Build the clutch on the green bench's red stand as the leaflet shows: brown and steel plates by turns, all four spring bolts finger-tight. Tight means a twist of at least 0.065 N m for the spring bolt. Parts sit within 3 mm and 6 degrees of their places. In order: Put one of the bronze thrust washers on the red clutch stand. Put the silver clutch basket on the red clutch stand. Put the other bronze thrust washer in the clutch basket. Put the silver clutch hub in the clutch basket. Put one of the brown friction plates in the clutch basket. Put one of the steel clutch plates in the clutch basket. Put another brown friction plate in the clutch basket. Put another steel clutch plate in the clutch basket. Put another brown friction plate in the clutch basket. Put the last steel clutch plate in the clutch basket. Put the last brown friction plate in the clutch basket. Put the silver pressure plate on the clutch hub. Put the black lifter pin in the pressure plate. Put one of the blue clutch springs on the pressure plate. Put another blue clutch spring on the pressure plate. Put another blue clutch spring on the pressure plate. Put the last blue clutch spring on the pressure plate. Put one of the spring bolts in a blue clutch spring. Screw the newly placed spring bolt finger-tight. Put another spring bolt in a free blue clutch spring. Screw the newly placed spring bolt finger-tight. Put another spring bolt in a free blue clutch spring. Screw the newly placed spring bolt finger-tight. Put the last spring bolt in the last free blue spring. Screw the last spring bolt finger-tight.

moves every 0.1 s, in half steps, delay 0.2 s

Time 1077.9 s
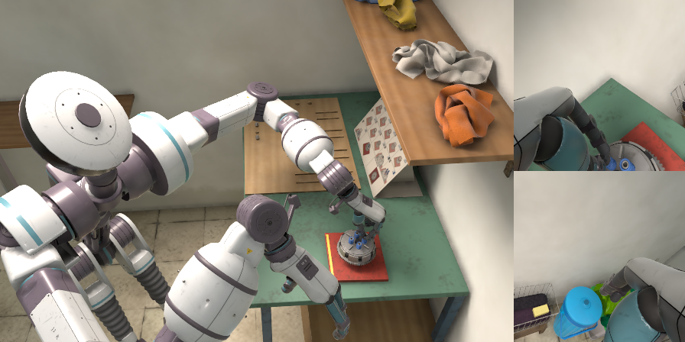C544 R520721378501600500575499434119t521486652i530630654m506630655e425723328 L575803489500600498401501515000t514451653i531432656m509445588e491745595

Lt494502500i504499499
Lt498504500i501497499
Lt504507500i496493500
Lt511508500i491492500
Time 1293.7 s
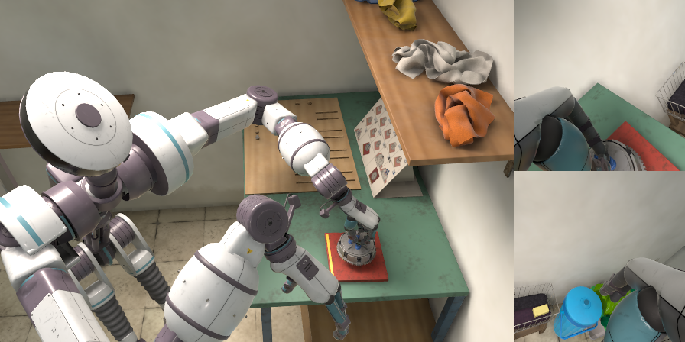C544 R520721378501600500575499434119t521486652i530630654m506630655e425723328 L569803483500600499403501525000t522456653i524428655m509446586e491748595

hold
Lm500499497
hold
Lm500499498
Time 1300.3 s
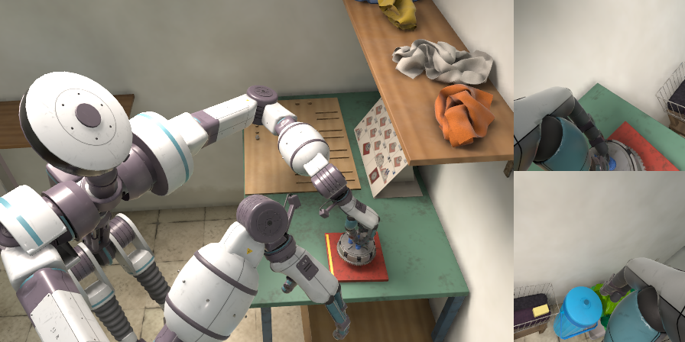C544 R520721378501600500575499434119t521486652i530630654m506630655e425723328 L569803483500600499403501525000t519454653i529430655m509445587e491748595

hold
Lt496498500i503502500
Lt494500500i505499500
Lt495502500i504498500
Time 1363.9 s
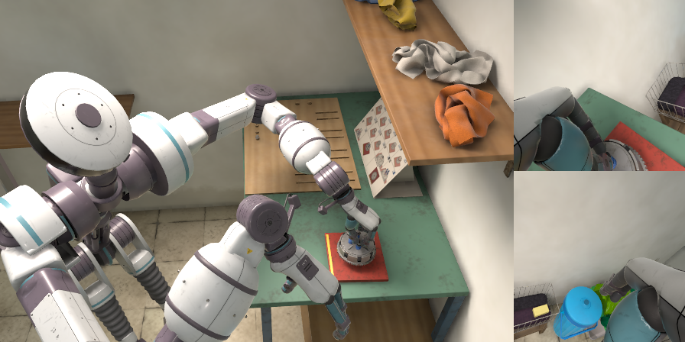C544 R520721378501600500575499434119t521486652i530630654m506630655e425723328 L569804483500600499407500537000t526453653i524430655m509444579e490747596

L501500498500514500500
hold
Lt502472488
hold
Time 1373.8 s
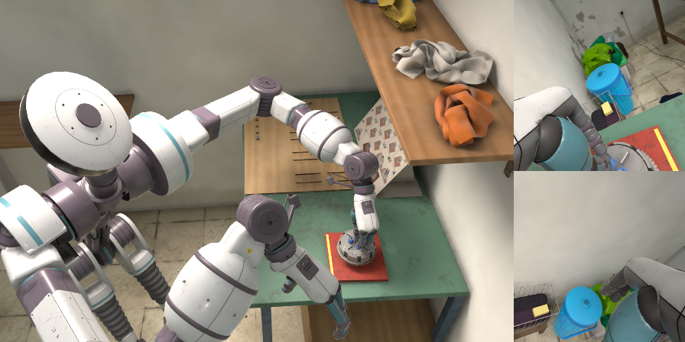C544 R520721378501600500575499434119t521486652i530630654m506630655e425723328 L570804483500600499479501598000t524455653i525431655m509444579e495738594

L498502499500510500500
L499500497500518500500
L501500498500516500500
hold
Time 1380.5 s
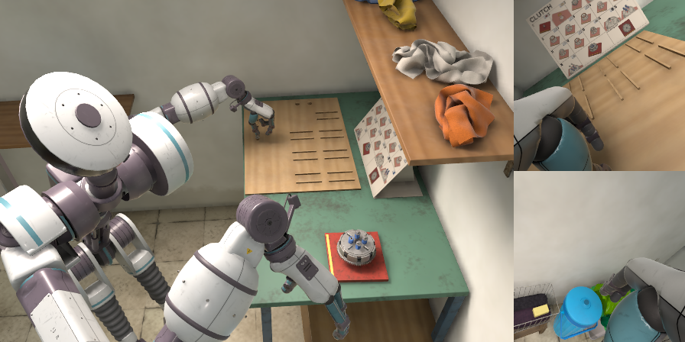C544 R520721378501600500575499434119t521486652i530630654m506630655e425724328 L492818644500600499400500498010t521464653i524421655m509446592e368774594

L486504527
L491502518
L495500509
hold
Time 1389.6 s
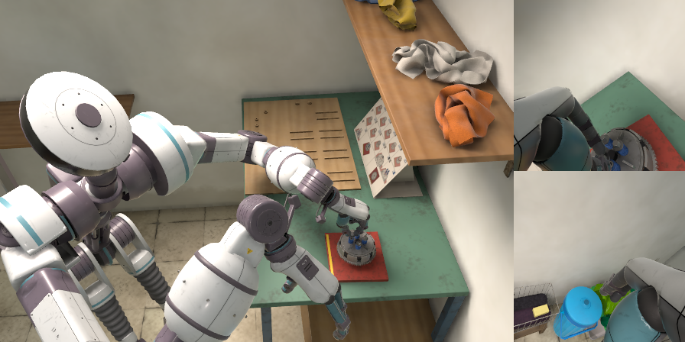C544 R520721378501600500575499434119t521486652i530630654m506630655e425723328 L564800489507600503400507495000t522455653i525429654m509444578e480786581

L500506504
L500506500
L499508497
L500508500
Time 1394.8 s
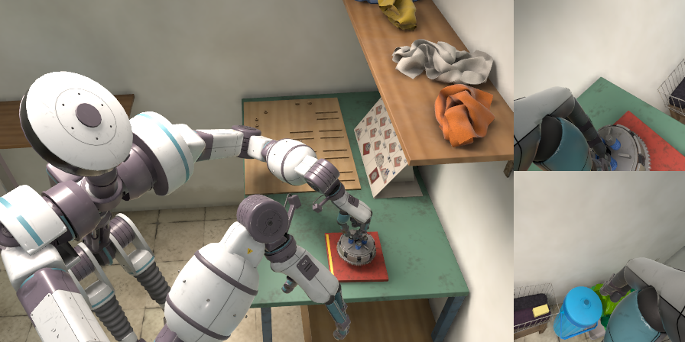C544 R520721378501600500575499434119t521486652i530630654m506630655e425723328 L565803489501600499403501523000t522457653i525429655m509446590e475784586

Lm500500496
Lm500500496
hold
Lm500500496
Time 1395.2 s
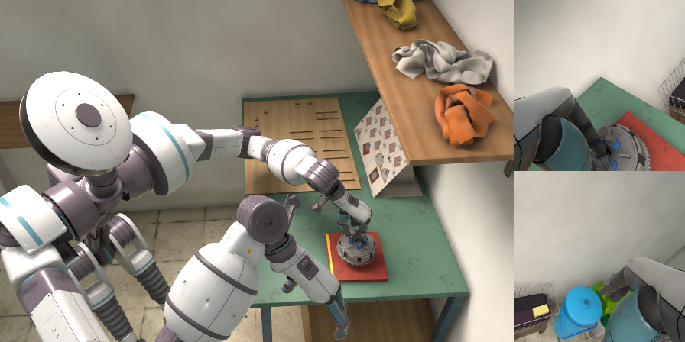C544 R520721378501600500575499434119t521486652i530630654m506630655e425723328 L565803489501600499403501523000t522456653i524430655m509446585e475784586

hold
hold
Lm500499498
hold
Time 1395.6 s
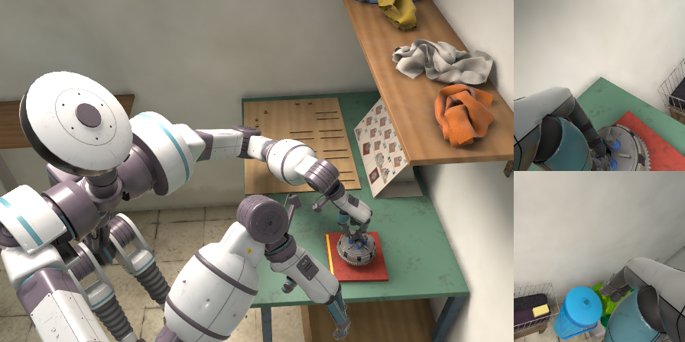C544 R520721378501600500575499434119t521486652i530630654m506630655e425723328 L565803489501600499403501523000t522456653i524430655m509446580e475784586

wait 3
Lt501495498i501505498m500500501
Lt500504500i501496500m500500503
L500502500t499505500i500495500m500500504
Lt500504500
Lm500500503
Lt501501500
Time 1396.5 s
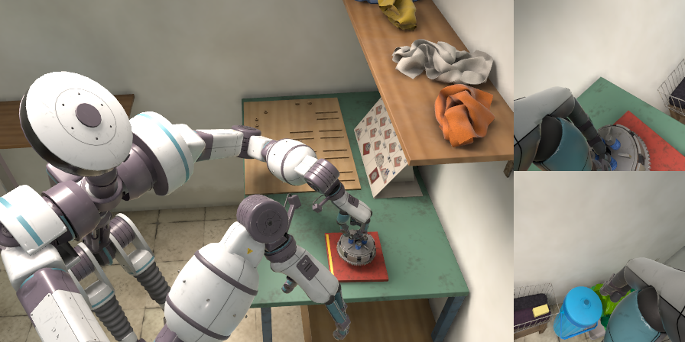C544 R520721378501600500575499434119t521486652i530630654m506630655e425723328 L564803489501600499403501523003t521459653i525427655m509445581e475784586

Lt501499500i499501500m500500502
Lt501496499i500505499m500500502
Lt502490498i501511498
Lt502486497i502514497
Lt499488498i502513497m500500501
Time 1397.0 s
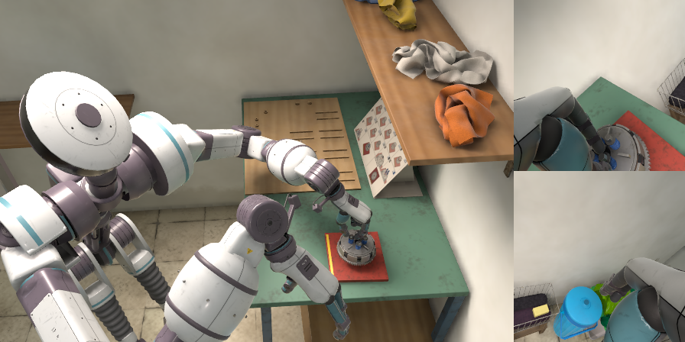C544 R520721378501600500575499434119t521486652i530630654m506630655e425723328 L564803489500600499403501523004t522460652i524426655m509445585e475784586

Lt498489498
Li503512496
Lt499488497
Lt499488497i504512496
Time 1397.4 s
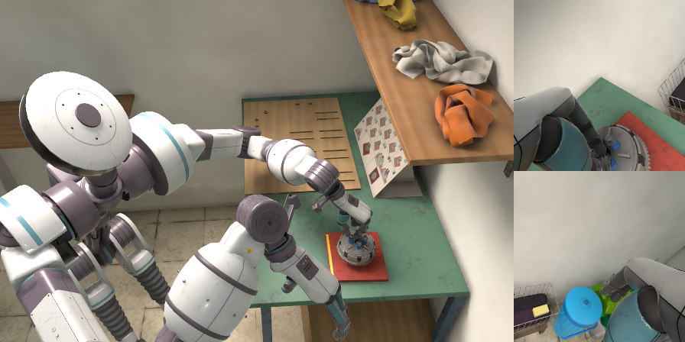C544 R520721378501600500575499434119t521486652i530630654m506630655e425723328 L565803489501600499403501523000t521456653i524430655m509445586e475784586

Lt499487497i504512496m500500501
Lt499487498i503513497
Lt500487498
Li500513496
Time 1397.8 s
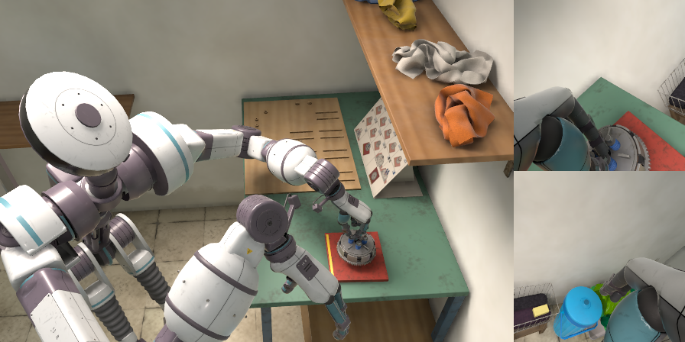C544 R520721378501600500575499434119t521486652i530630654m506630655e425723328 L564803489501600499403501523000t517454653i529431655m509445587e475784586

Lt496498500i503503499
Lt495501499i505501499
Lt495502500i505499500
Lt499505500i501496500
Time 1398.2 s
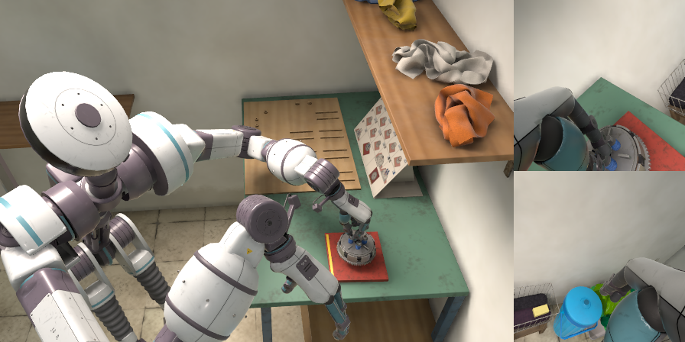C544 R520721378501600500575499434119t521486652i530630654m506630655e425723328 L565803489501600499403501523000t513451653i533434656m509445587e475784586

Lt505507500i495493500
Lt511508500i490492500
Lt512506500i489495500
Lt509501500i493500500
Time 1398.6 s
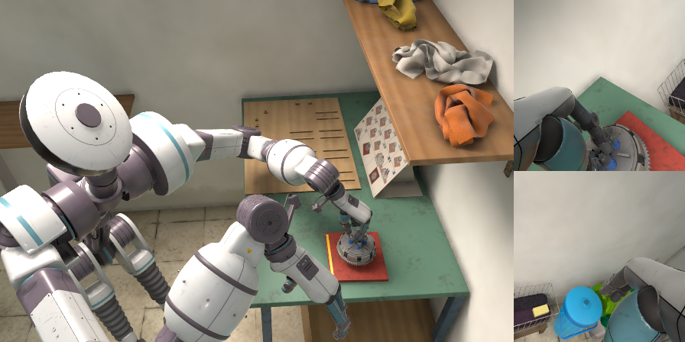C544 R520721378501600500575499434119t521486652i530630654m506630655e425723328 L564803489500600499403501523000t510455653i535431655m509445587e475784586

Lt504493498i497507498
Lt502488497i501513497
Lt499488497i502514497
Li502512497
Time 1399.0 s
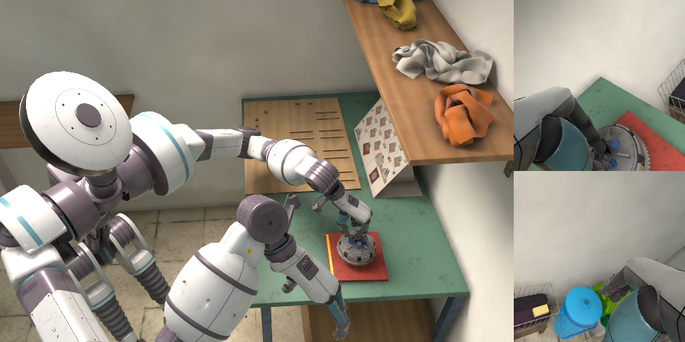C544 R520721378501600500575499434119t521486652i530630654m506630655e425723328 L565803489500600499403501523001t522458653i524427655m509445587e475784586

Lt498489497
Li503512496
Lt499488497i504512496
Lt498487497i504512496
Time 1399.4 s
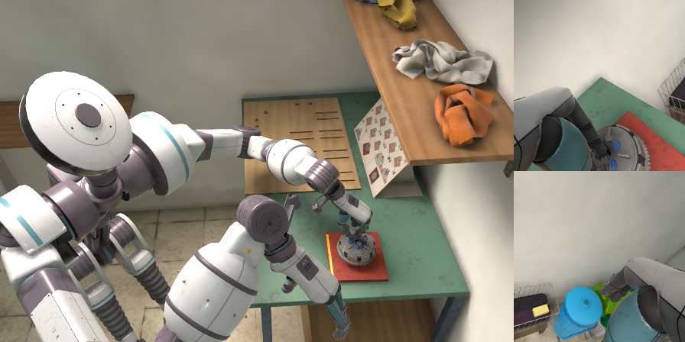C544 R520721378501600500575499434119t521486652i530630654m506630655e425723328 L565803489501600499403501523000t521456652i525431655m509445587e475784586

Lt499487498
Lt499487498i502513496
Lt501487498
Lt495497500i503504500
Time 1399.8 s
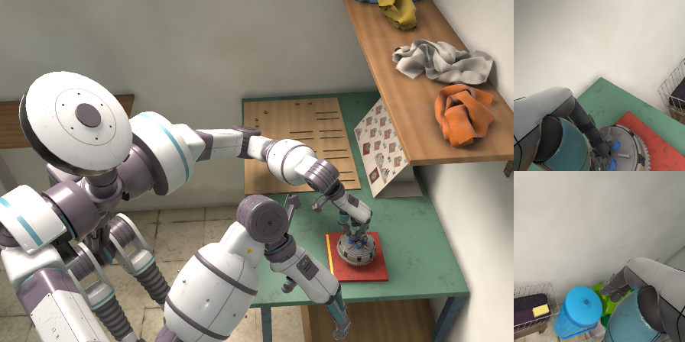C544 R520721378501600500575499434119t521486652i530630654m506630655e425723328 L564803489501600499403501523000t517454653i529431655m509445587e475784586

Lt495500500i504502500
Lt494502499i505500499
Lt497503499i503498499
Lt503506500i498494500
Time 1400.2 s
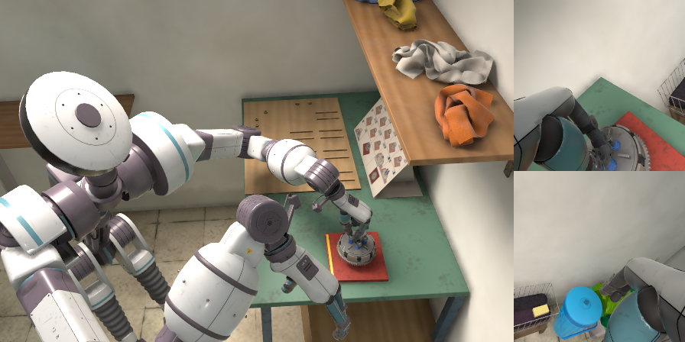C544 R520721378501600500575499434119t521486652i530630654m506630655e425723328 L565803489501600499403501523000t511451653i534433656m509445587e475784586

Lt509508500i492493500
Lt512507500i488494500
Lt510503500i491498500
Lt506496499i496504499
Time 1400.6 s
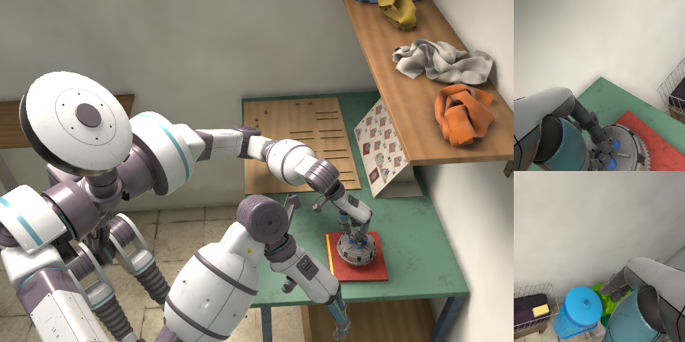C544 R520721378501600500575499434119t521486652i530630654m506630655e425723328 L564803489500600499403501523001t515458653i531428655m509445587e475784586

Lt503490498i500511498
Lt502487497i502514497
Lt499489498
Li502512496
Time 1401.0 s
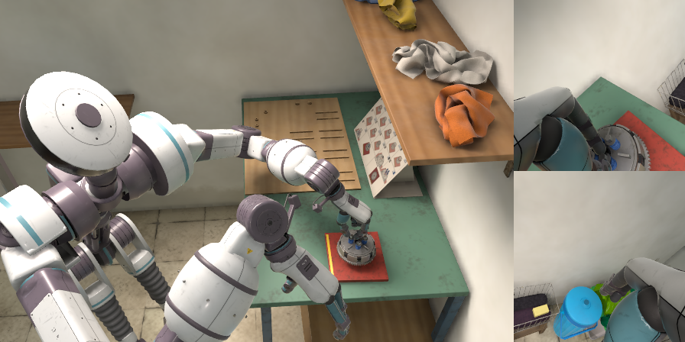C544 R520721378501600500575499434119t521486652i530630654m506630655e425723328 L565803489500600499403501523000t522457652i524429655m509445587e475784586

Lt498489497i502512496
Lt498488497i503512496
Lt499487497i504512496
Lt499487497i504512496
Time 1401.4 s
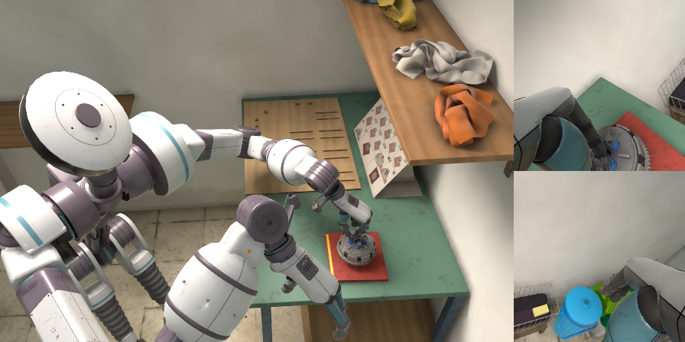C544 R520721378501600500575499434119t521486652i530630654m506630655e425723328 L565803489501600499403501523000t520456653i525431655m509445587e475784586

Lt500487497i503513496
Lt501487498
Li500513496
Lt496499500i503502500
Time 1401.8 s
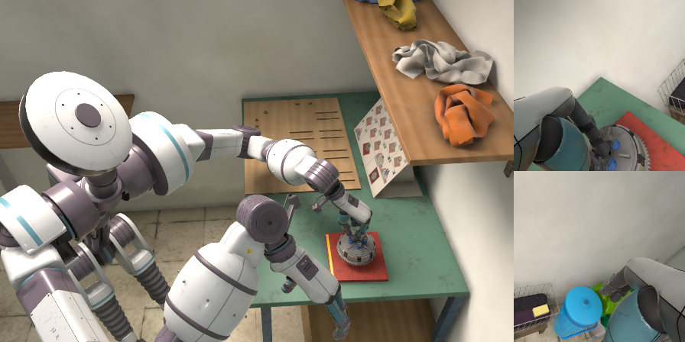C544 R520721378501600500575499434119t521486652i530630654m506630655e425723328 L564803489501600499403501523000t516453653i530432655m509445587e475784586

Lt494501500i505500500
Lt494503500
Lt499505500i500496500
L500502500t506508500i494493500
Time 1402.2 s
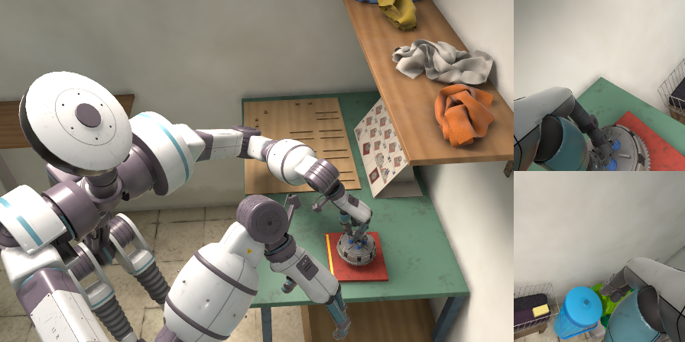C544 R520721378501600500575499434119t521486652i530630654m506630655e425723328 L565803489501600499403501523000t511451653i535434656m509445587e475784586

Lt512508500i489493500
Lt512506500i489495500
Lt508499499i494501499
Lt504492498i499509498
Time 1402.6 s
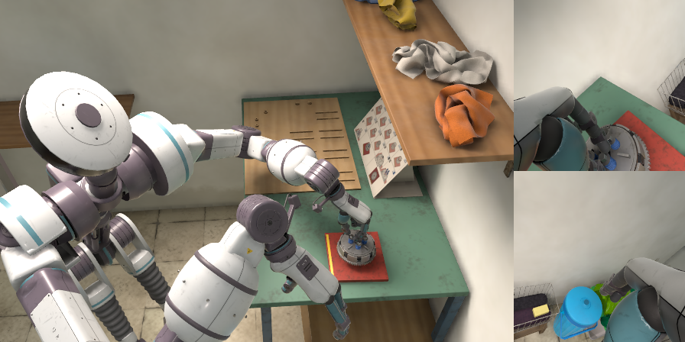C544 R520721378501600500575499434119t521486652i530630654m506630655e425723328 L564803489500600499403501523001t515458653i530428655m509445587e475784586

Lt502487497i501513497
Lt499488498i502513497
Li502512497
Lt498489497
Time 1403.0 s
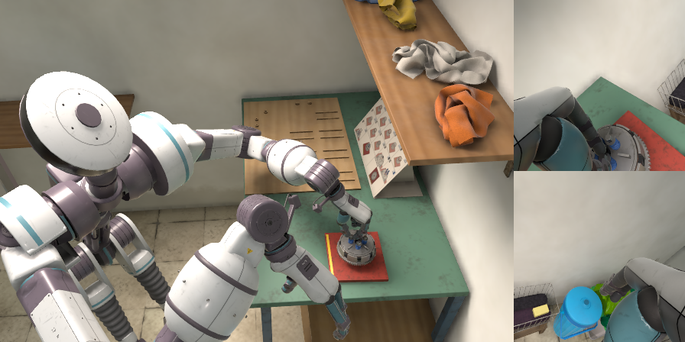C544 R520721378501600500575499434119t521486652i530630654m506630655e425723328 L565803489501600499403501523000t522456652i524429655m509445587e475784586

Lt498488497i503512496
Li504512496
Lt499487497i504513496
Lt499487497i503513496
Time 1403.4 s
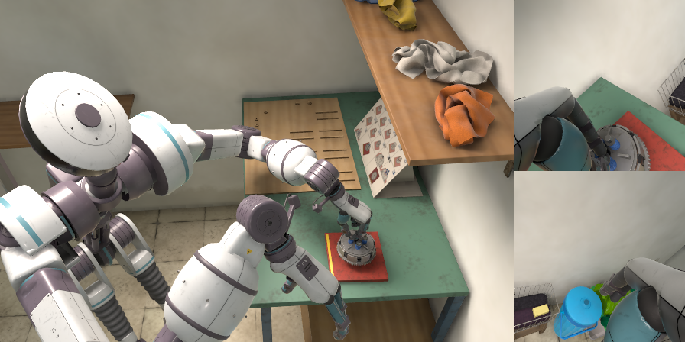C544 R520721378501600500575499434119t521486652i530630654m506630655e425723328 L565803489501600499403501523000t520455653i525430655m509445587e475784586

Lt500487497i502513496
Lt501487497i501513496
Lt496498500i502503500
Lt495500500i504501499
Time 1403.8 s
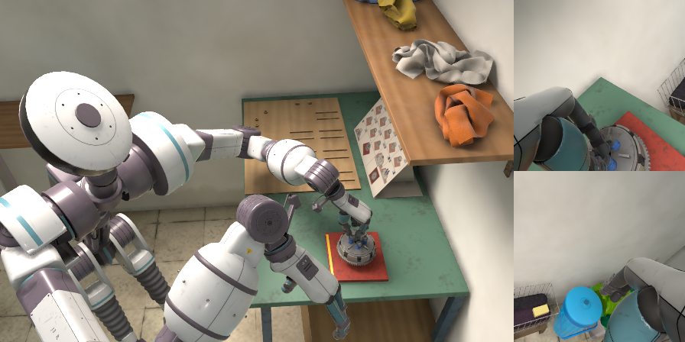C544 R520721378501600500575499434119t521486652i530630654m506630655e425723328 L565803489501600499403501523000t515452653i531432655m509445587e475784586

Lt494502500i504499499
Lt498504500i502497499
Lt504507500i497494500
Lt510508500i491493500
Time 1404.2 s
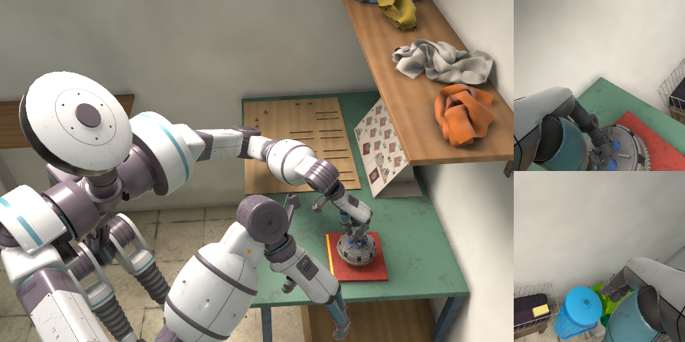C544 R520721378501600500575499434119t521486652i530630654m506630655e425723328 L565803489501600499403501523000t510452653i536434655m509445587e475784586

Lt512507500i488494500
Lt509502500i492498500
Lt505495499i497505499
Lt503488498i501512498
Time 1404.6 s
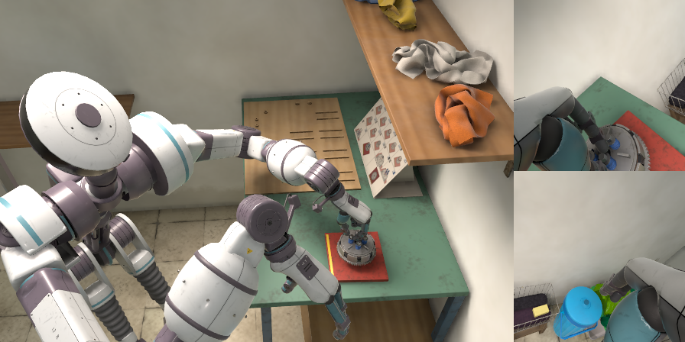C544 R520721378501600500575499434119t521486652i530630654m506630655e425723328 L564803489500600499403501523003t518459653i528427655m509445587e475784586

Lt502486497i502514497
Lt499489497
Lt498489497i502512497
Lt498489497i503512496
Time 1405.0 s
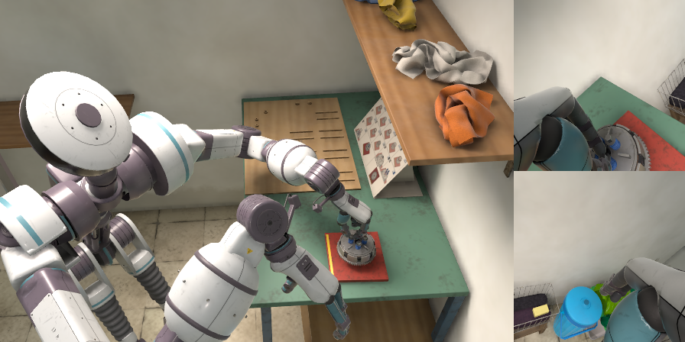C544 R520721378501600500575499434119t521486652i530630654m506630655e425723328 L565803489501600499403501523000t522456653i524430655m509445587e475784586

Lt498488497
Lt499487497i504512496
Lt499487497i503512496
Lt500486498i503513497
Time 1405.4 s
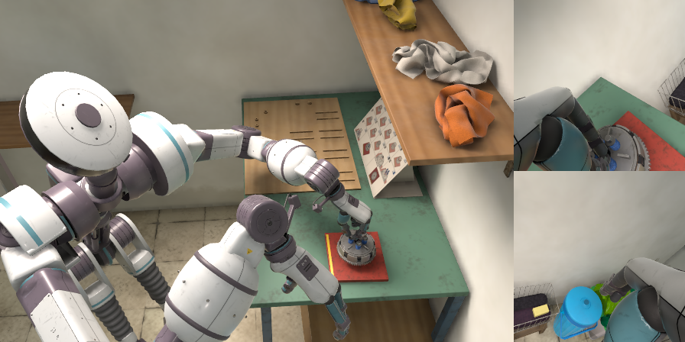C544 R520721378501600500575499434119t521486652i530630654m506630655e425723328 L565803489501600499403501523000t519455653i526431655m509445587e475784586

hold
Li500513496
Lt495499499i503502499
Lt494502499i505499499
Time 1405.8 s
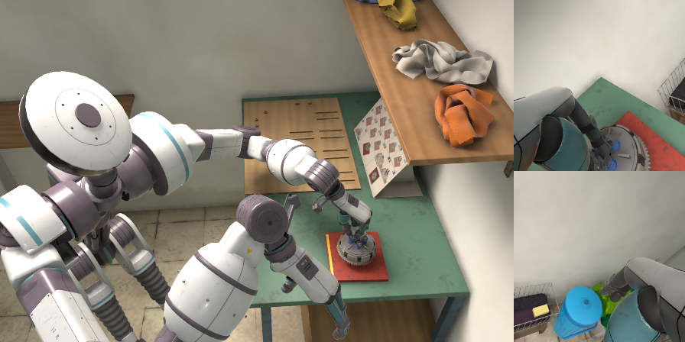C544 R520721378501600500575499434119t521486652i530630654m506630655e425723328 L564803489501600499403501523000t515452653i532433656m509445587e475784586

Lt495503500
Lt501506500i499495500
Lt508508500i493493500
Lt512507500i488493500
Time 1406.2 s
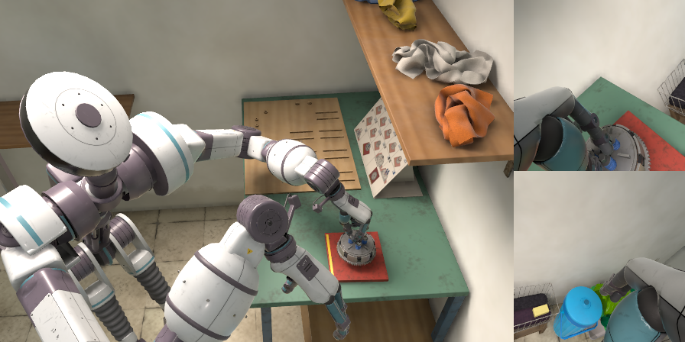C544 R520721378501600500575499434119t521486652i530630654m506630655e425723328 L565803489500600499403501523000t509452652i536434655m509445587e475784586

Lt511504500i490496500
Lt507498499i495503499
Lt503491498i499510498
Lt502487497i502513497
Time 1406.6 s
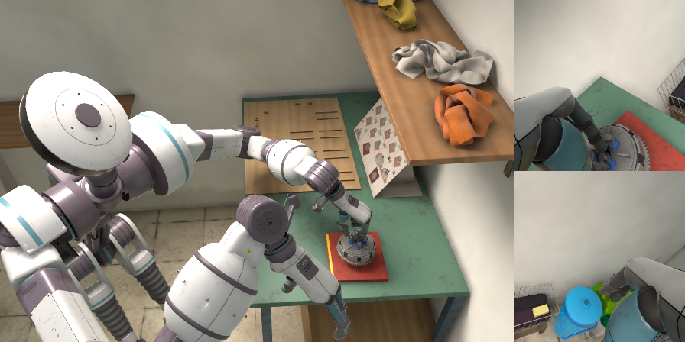C544 R520721378501600500575499434119t521486652i530630654m506630655e425723328 L564803489500600499403501523004t520460653i526426655m509445587e475784586

Lt499489498i502513497
Lt498489498
Li502512497
Lt498488497i503512496
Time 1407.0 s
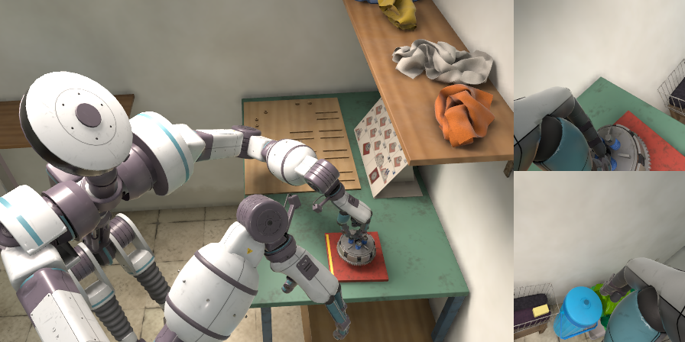C544 R520721378501600500575499434119t521486652i530630654m506630655e425723328 L565803489501600499403501523000t522456652i525430655m509445587e475784586

Li504512496
Lt498487497i504513496
Lt499487497i503513496
Lt500486498i502513497
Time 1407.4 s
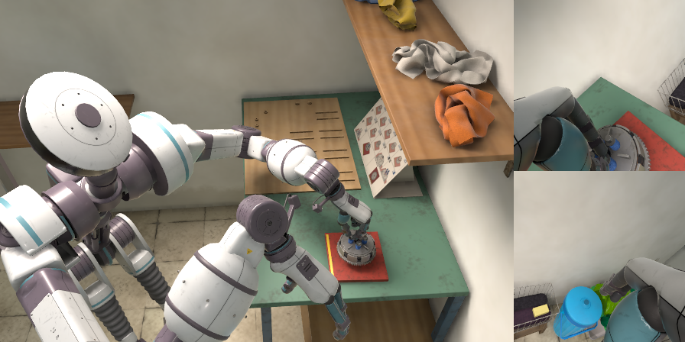C544 R520721378501600500575499434119t521486652i530630654m506630655e425723328 L565803489501600499403501523000t519455653i527431655m509445587e475784586

Li501513496
Lt496498500i503503499
Lt494501499i504500499
Lt495503500i504499500
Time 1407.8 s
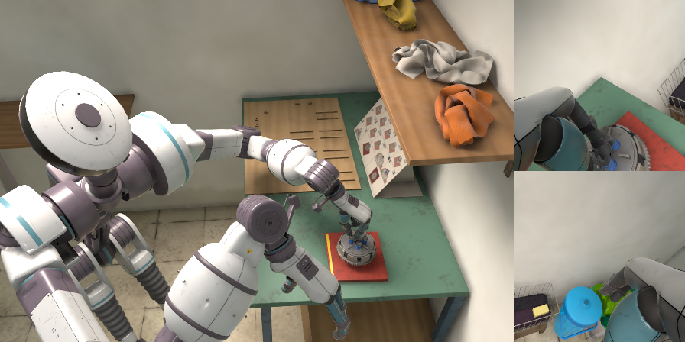C544 R520721378501600500575499434119t521486652i530630654m506630655e425723328 L565803489501600499403501523000t514451653i532434656m509445587e475784586

Lt499505500i501496500
L500502500t505508500i495493500
Lt511508500i490492500
Lt512506500i489494500
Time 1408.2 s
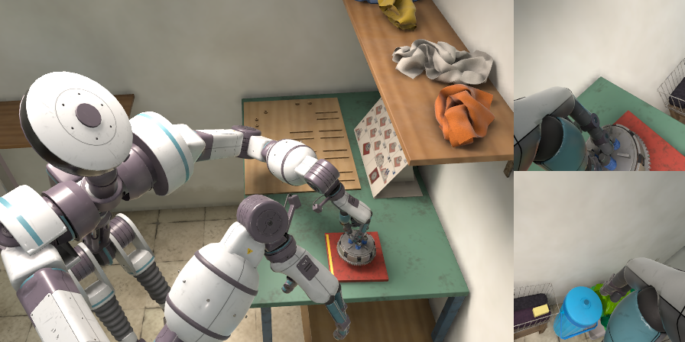C544 R520721378501600500575499434119t521486652i530630654m506630655e425723328 L565803489500600499403501523000t508453653i536433655m509445587e475784586

Lt509501500i493500500
Lt505493499i498508499
Lt502487497i501513497
Lt499487497i502514496
